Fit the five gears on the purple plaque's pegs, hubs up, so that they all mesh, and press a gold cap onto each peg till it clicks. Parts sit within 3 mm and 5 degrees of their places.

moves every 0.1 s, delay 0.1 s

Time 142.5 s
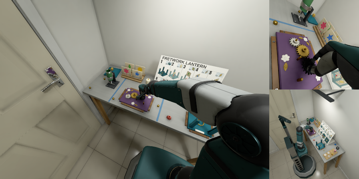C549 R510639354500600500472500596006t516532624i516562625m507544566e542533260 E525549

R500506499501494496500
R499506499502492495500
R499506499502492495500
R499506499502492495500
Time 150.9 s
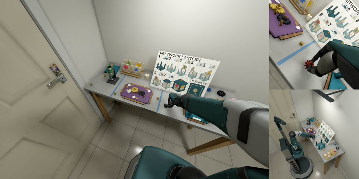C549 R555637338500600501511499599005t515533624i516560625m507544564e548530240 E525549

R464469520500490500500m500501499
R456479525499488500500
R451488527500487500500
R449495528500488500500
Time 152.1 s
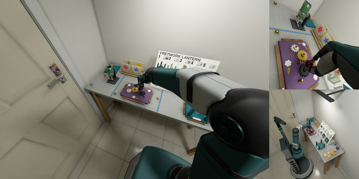C549 R506627367501600500471501596005t515533624i516560625m507545563e541534264 E525549

R488505505501498501500
R494503502
R497502501
hold
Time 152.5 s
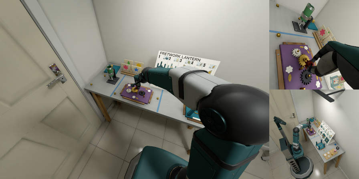C549 R501629369500600500469500595005t515533624i516560625m507545563e538536268 E525549

R499500500
hold
hold
R500507500
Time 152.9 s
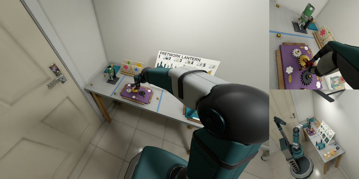C549 R501629369500600500469500595005t515533624i516560625m507545563e538536268 E525549

R501514500
R501519500
R501518500
R500514499
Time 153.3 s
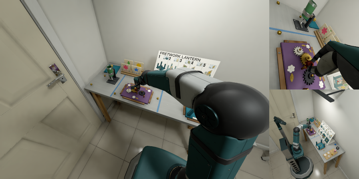C549 R501635369500600500469500595005t515533624i516560625m507545563e538537270 E525549

R500509500
hold
hold
hold
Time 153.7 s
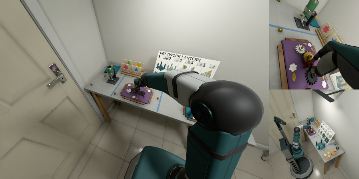C549 R501638369500600500469500595005t515533624i516560625m507545563e537538272 E525549

R500500500
R500502499
R500505499499500500500
R500506500499501500500
R500506500500501501500
R501506499500502501500
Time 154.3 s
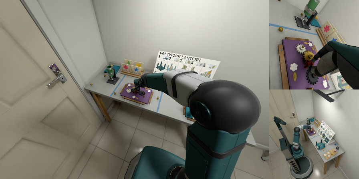C549 R501640369500600500469500595005t515533624i516561625m507545563e537538273 E525549

R501505500499503502500
R501506500499503502500
R500506500500503502500
R500506499
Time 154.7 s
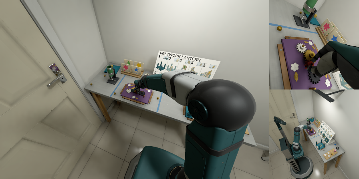C549 R501642369497600499473500596005t515533624i516561625m507545563e536539274 E525549

R500506500
R500506500
R500506500
R500504499t500509498
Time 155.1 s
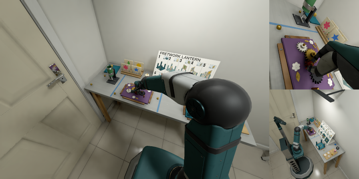C549 R501644369496600499474500597005t515533624i516561625m507545563e536539275 E525549

R500502500
hold
hold
Rt500506498i501494498
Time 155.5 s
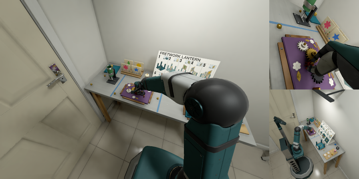C549 R501646369496600499474500597005t515533624i516561625m507545563e536540276 E525549

R500499500t500502500i500498500
Rt500499500i500501500
Rt500497500i500503500
hold
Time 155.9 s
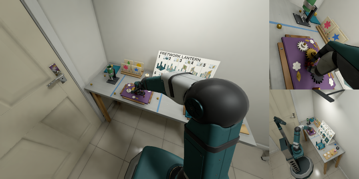C549 R501645369496600499474500597008t515531624i515562625m507545563e536540276 E525549

hold
Rt500499500m500500502
R500495500t500499500i499501500m500499505
R500486500t500498500m500499504
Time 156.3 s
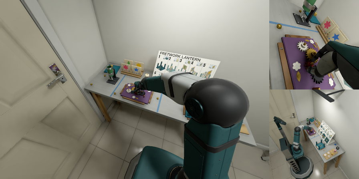C549 R501645369496600499474500597010t515529624i515564625m507544565e536539275 E525549

R500474500t500496500i500504500m500499507
R500464500500499499500
R500456501500498499500m499500505
R499451502500498498500
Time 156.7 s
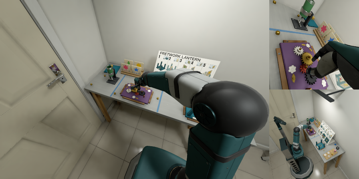C549 R501634369497600500473500596014t515526624i515568625m507543571e537537271 E525549

R499449503500498499500m500500502
R499448504500498499500
R498452507500498499500
R497460513500498499500m500501501
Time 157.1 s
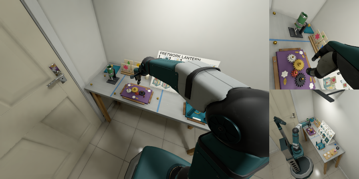C549 R501610371499600500470500595015t515526624i515568625m507543573e540534264 E525549

R496475517500499499500
R496491520
R497502517
R499506510
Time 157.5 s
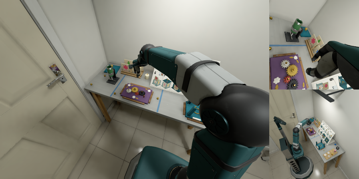C549 R499604377500600500469500595016t515526624i515569625m506544574e539536267 E525549

R500505504
hold
hold
hold
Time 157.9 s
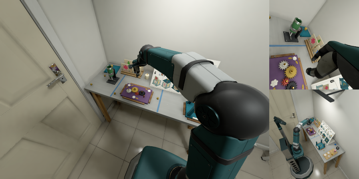C549 R499606379500600500470500595016t515526624i515568625m506544574e538537270 E525549

hold
R499500499 B499500497
B497500492
B494500483
B491500474
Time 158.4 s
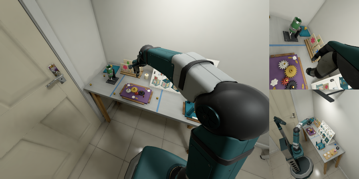C549 R499606379500600500470500595016t515526624i515568625m506544574e538537270 E525549

R501500500 B488500465
B485501456
R501500500 B482501448
R501499500 B479501441
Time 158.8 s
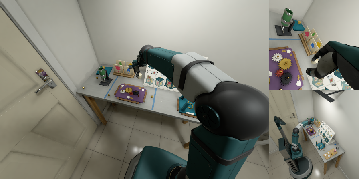C549 R499606379500600500470500595016t515526624i515568625m506544574e538537270 E525549

R501499500 B477501435
B475502428
B473502423
R501500500 B471502419
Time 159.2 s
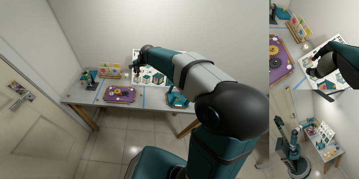C549 R499606379500600500470500595016t515526624i515568625m506544574e537537271 E525549

B470503416
B469503412
B469503412
R500500500500500500500 B469503412
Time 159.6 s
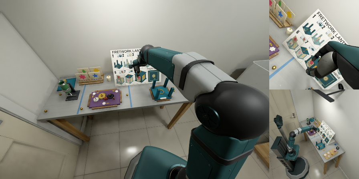C549 R499606379500600500470500595016t515526624i515568625m506544574e537537271 E525549

B469503412
B469503414
B469503417
B471503420
